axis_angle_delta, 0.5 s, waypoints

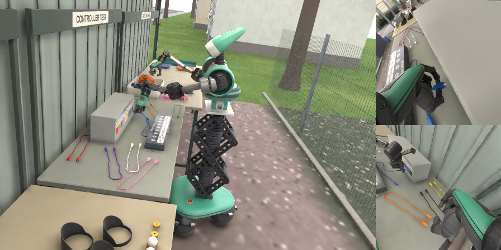R 489 -408 1070, -15 26 -96, 87 49 0, 14, tips 18 26 107, 17 67 107, 6 43 74, -10 40 66, -22 40 59. L 559 23 883, 19 -10 -98, -5 -99 9, 3, tips 17 -34 107, 23 -57 108, 6 -46 62, -10 -44 56, -22 -42 51. Base. Camera 243 2081 1646, -3 -93 -36, -99 -2 13

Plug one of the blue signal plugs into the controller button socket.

right gripper: 1.4; thumb: 0.0 0.0 0.0; index: 0.0 -0.1 0.0; middle: 0.0 0.0 0.1; ring: 0.0 0.0 0.0; little: 0.0 0.0 0.0
left position: 0.5 0.0 0.0; rotation: -0.27 -0.14 0.95 3.7; gripper: 0.0; thumb: 0.4 -1.2 -0.6; index: -0.2 1.2 -0.7; middle: 0.0 0.0 0.0; ring: -0.1 0.0 0.0; little: 0.0 0.0 0.0
base: 0.0 0.0 0.0
